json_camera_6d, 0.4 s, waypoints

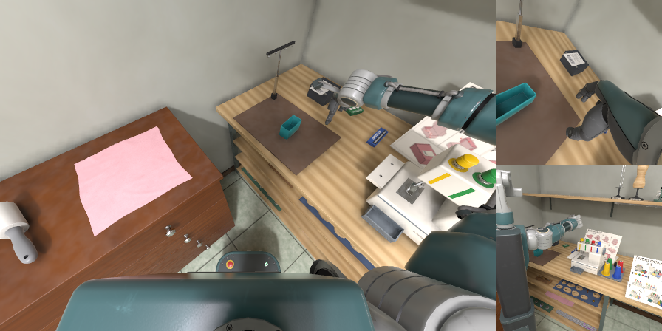R 324 -204 657, 3 46 89, 42 -81 40, 65, tips 15 7 125, 24 87 126, 6 87 125, -10 40 66, -21 39 59. Base. Head 0 59. Camera 619, 0 -51 -86
{"arm": {"position": [0.324, -0.204, 0.657], "rotation": [-0.908, -0.359, 0.216, 0.418, -0.814, 0.403], "gripper": 0.065, "thumb": [0.015, 0.007, 0.125], "index": [0.024, 0.087, 0.126], "middle": [0.006, 0.087, 0.125], "ring": [-0.010, 0.040, 0.066], "little": [-0.021, 0.039, 0.059]}, "base": [0.000, 0.000, 0.000], "head": [-0.001, 1.027]}

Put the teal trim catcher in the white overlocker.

{"arm": {"position": [0.324, -0.203, 0.655], "rotation": [-0.908, -0.360, 0.215, 0.418, -0.814, 0.402], "gripper": 0.065, "thumb": [0.015, 0.007, 0.125], "index": [0.024, 0.086, 0.126], "middle": [0.007, 0.087, 0.125], "ring": [-0.010, 0.040, 0.066], "little": [-0.021, 0.040, 0.059]}, "base": [-0.013, 0.019, 0.090], "head": [-0.001, 1.027]}
